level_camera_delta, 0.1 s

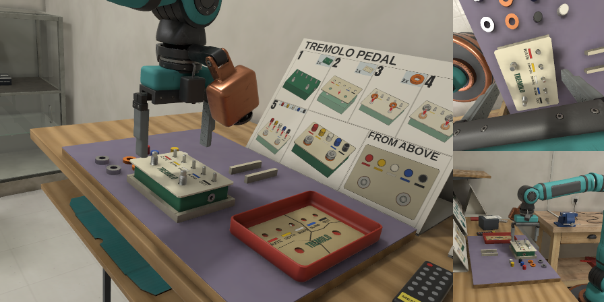R -59 212 596, 0 100 0, 77 0 64, 110. Camera 312, 4 34 94, 99 -11 0

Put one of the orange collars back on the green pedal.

R467506533500500500463
